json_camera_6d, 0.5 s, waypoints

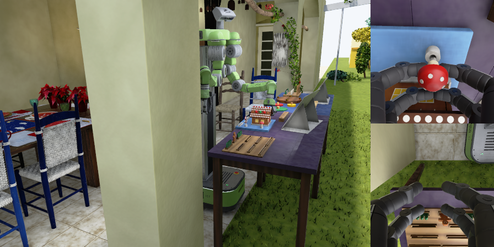R 133 -81 1857, 4 96 26, 46 -25 85, 25, tips 18 -20 147, 18 21 147, -18 20 147, -18 -20 146. L 678 -56 2284, -9 99 5, 88 10 -46, 9, tips 18 13 130, 18 -12 130, -18 -4 130, -18 8 130. Base. Camera 1447, -4 -96 -27
{"right": {"position": [0.133, -0.081, 1.857], "rotation": [-0.886, -0.087, 0.455, 0.461, -0.253, 0.851], "gripper": 0.025, "thumb": [0.018, -0.020, 0.147], "index": [0.018, 0.021, 0.147], "middle": [-0.018, 0.020, 0.147], "ring": [-0.018, -0.020, 0.146]}, "left": {"position": [0.678, -0.056, 2.284], "rotation": [0.458, -0.002, 0.889, 0.885, 0.100, -0.455], "gripper": 0.009, "thumb": [0.018, 0.013, 0.130], "index": [0.018, -0.012, 0.130], "middle": [-0.018, -0.004, 0.130], "ring": [-0.018, 0.008, 0.130]}, "base": [0.000, 0.000, 0.000]}

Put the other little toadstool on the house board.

{"right": {"position": [0.133, -0.081, 1.857], "rotation": [-0.886, -0.087, 0.455, 0.461, -0.252, 0.851], "gripper": 0.024, "thumb": [0.018, -0.020, 0.146], "index": [0.018, 0.021, 0.147], "middle": [-0.018, 0.020, 0.147], "ring": [-0.018, -0.020, 0.147]}, "left": {"position": [0.678, -0.045, 2.287], "rotation": [0.458, -0.002, 0.889, 0.884, 0.100, -0.456], "gripper": 0.000, "thumb": [0.018, 0.006, 0.126], "index": [0.018, -0.002, 0.124], "middle": [-0.018, 0.006, 0.125], "ring": [-0.018, -0.002, 0.125]}, "base": [0.000, 0.000, 0.000]}
